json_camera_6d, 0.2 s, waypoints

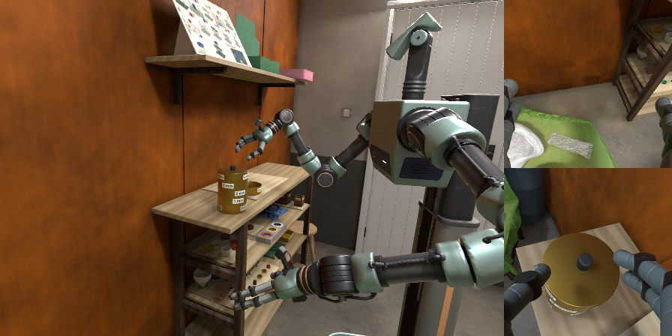R -36 -65 1186, -74 64 -19, -58 -47 67, 65, tips 0 -45 146, 12 32 147, -12 42 147. L 14 300 716, -68 37 64, 65 -12 76, 126, tips 0 75 145, 12 -74 147, -12 -74 147. Base. Camera 449, 4 -97 -22
{"right": {"position": [-0.036, -0.065, 1.186], "rotation": [-0.341, -0.606, -0.719, -0.580, -0.466, 0.668], "gripper": 0.065, "thumb": [0.000, -0.045, 0.146], "index": [0.012, 0.032, 0.147], "middle": [-0.012, 0.042, 0.147]}, "left": {"position": [0.014, 0.300, 0.716], "rotation": [-0.351, -0.923, 0.159, 0.645, -0.116, 0.755], "gripper": 0.126, "thumb": [0.000, 0.075, 0.145], "index": [0.012, -0.074, 0.147], "middle": [-0.012, -0.074, 0.147]}, "base": [0.000, 0.000, 0.000]}

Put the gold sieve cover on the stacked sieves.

{"right": {"position": [0.023, -0.090, 1.209], "rotation": [-0.408, -0.661, -0.630, -0.534, -0.386, 0.752], "gripper": 0.126, "thumb": [0.000, -0.077, 0.144], "index": [0.012, 0.074, 0.146], "middle": [-0.012, 0.072, 0.146]}, "left": {"position": [0.014, 0.299, 0.717], "rotation": [-0.350, -0.923, 0.160, 0.645, -0.114, 0.756], "gripper": 0.126, "thumb": [0.000, 0.075, 0.145], "index": [0.012, -0.074, 0.147], "middle": [-0.012, -0.074, 0.147]}, "base": [0.000, 0.000, 0.000]}
